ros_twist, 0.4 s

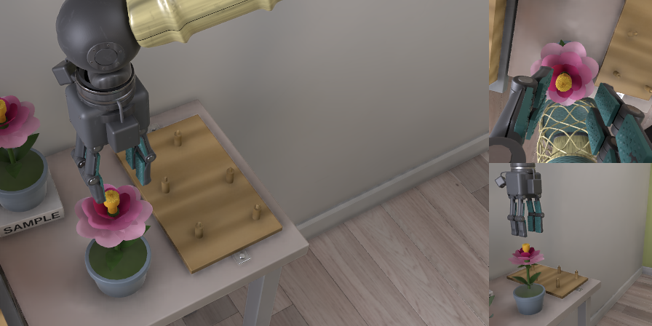R 631 -22 240, 0 0 -100, -33 -95 0, 49. Camera 188 337 951, 36 -52 -77, -77 -64 7

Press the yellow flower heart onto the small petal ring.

twist: {linear: {x: -0.044, y: -0.112, z: 0.075}, angular: {x: 0.01, y: 0.00, z: 0.00}}
gripper: {position: 0.060}
